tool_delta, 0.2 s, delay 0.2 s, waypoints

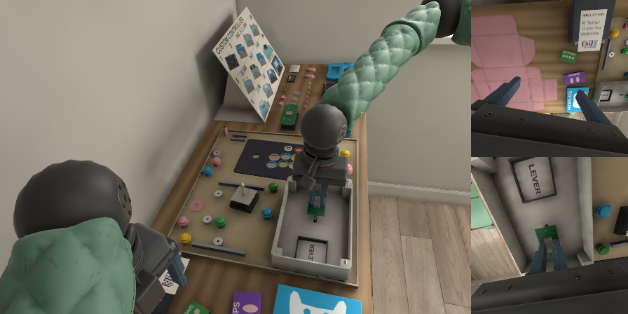R 128 588 511, 0 100 0, -96 0 27, 13. L -158 404 177, 0 100 0, 53 0 85, 110. Base. Camera 1447, -7 65 76, 99 11 0

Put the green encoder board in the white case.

R500500515500500499487 L500500500500500500500 B500500500
